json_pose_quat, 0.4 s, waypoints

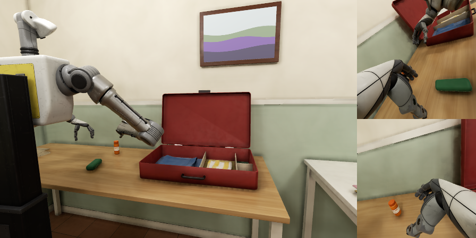R 614 -154 203, 27 69 -68, 93 -36 0, 79, tips 11 4 134, 25 99 135, 7 99 136, -11 99 131. L 518 121 198, 2 -4 -100, -66 75 -5, 86, tips 10 0 134, 25 -103 136, 7 -101 136, -11 -102 132. Base. Camera -695 -781 509, 98 17 -14, 17 -99 -2
{"right": {"position": [0.614, -0.154, 0.203], "rotation": [0.227, -0.755, -0.519, -0.332], "gripper": 0.079, "thumb": [0.011, 0.004, 0.134], "index": [0.025, 0.099, 0.135], "middle": [0.007, 0.099, 0.136], "ring": [-0.011, 0.099, 0.131]}, "left": {"position": [0.518, 0.121, 0.198], "rotation": [0.004, -0.352, 0.936, -0.025], "gripper": 0.086, "thumb": [0.010, 0.000, 0.134], "index": [0.025, -0.103, 0.136], "middle": [0.007, -0.101, 0.136], "ring": [-0.011, -0.102, 0.132]}, "base": [0.000, 0.000, 0.000]}

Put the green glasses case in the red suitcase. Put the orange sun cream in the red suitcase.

{"right": {"position": [0.646, -0.138, 0.180], "rotation": [0.229, -0.754, -0.517, -0.335], "index": [0.025, 0.100, 0.135]}, "left": {"position": [0.510, 0.090, 0.181], "rotation": [-0.023, -0.267, 0.963, -0.020], "thumb": [0.010, -0.001, 0.134], "index": [0.025, -0.105, 0.136], "middle": [0.007, -0.101, 0.135], "ring": [-0.012, -0.102, 0.132]}, "base": [0.000, 0.000, 0.001]}
